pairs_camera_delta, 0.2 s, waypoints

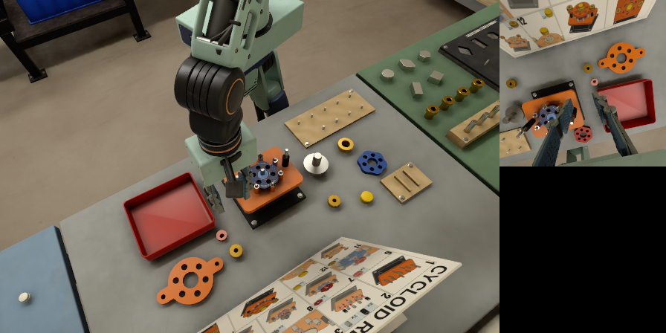R -36 59 618, 4 55 83, -86 45 -25, 46. Base. Camera 682, -4 -53 -85

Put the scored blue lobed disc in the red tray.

position x=+30 y=-39 z=-3 rotation rx=+0.7 ry=+0.2 rz=-0.2 grip=+28
